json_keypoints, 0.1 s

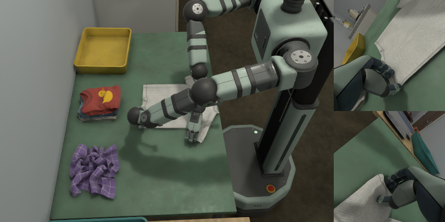R 368 181 794, 1 -1 -100, 32 95 0, 30, tips 13 18 105, 17 60 105, 3 61 105, -11 61 102. L 580 106 794, 1 -1 -100, 1 100 -1, 24, tips 13 -21 105, 17 -57 106, 3 -58 105, -11 -58 102. Base. Camera 515 934 1920, -3 -62 -79, -100 5 -1
{"right": {"points": [366.3, 181.8, 913.5, 359.7, 157.2, 793.6, 375.9, 204.6, 793.5], "thumb": [12.8, 18.0, 104.6], "index": [17.4, 60.4, 105.0], "middle": [3.4, 61.0, 105.0], "ring": [-10.5, 61.4, 102.0]}, "left": {"points": [579.3, 106.6, 914.4, 580.4, 128.1, 794.3, 579.9, 83.7, 794.5], "thumb": [12.6, -20.6, 104.6], "index": [17.3, -57.3, 105.6], "middle": [3.4, -57.9, 105.5], "ring": [-10.5, -57.9, 101.8]}, "base": [0.0, 0.0, 0.000]}

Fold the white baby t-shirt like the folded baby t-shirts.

{"right": {"points": [365.9, 181.4, 909.0, 359.3, 156.9, 789.1, 375.5, 204.2, 788.9], "thumb": [13.0, 17.9, 104.7], "index": [17.3, 60.6, 105.1], "middle": [3.4, 61.1, 105.0], "ring": [-10.5, 61.3, 101.9]}, "left": {"points": [578.8, 106.4, 911.0, 580.0, 127.6, 790.9, 579.4, 83.8, 791.2], "thumb": [12.8, -20.6, 104.6], "index": [17.3, -57.3, 104.8], "middle": [2.6, -57.8, 105.2], "ring": [-10.5, -57.2, 101.9]}}
